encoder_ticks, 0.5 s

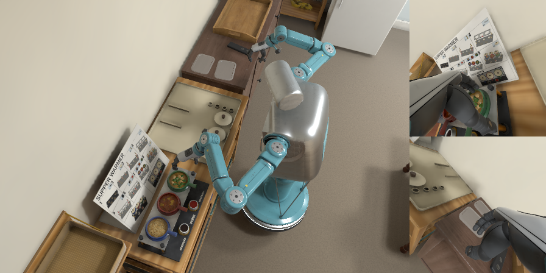R joints 117 119 -80 135 96 -71 7, 355 -438 178, 0 0 -100, 99 16 0, 37, tips 15 21 124, 24 73 125, 7 73 125. L joints 113 75 -87 132 61 -95 86, 489 355 158, 0 0 -100, -84 -54 0, 82, tips 15 3 124, 21 -95 125, 4 -94 125. Torso joints 165. Base. Camera 172 1103 1579, 17 -54 -82, -94 -33 3
3380,3404,1136,3580,3136,1236,2129,37,15,21,124,24,73,125,7,73,125,3337,2907,1057,3546,2744,967,3023,82,15,3,124,21,-95,125,4,-94,125,165,0,0,2048

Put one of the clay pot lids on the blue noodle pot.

3381,3405,1137,3579,3138,1235,2128,37,15,20,124,24,73,125,7,73,125,3405,2547,907,3593,2858,796,3587,65,16,-9,124,21,-84,125,4,-85,125,164,0,0,2048
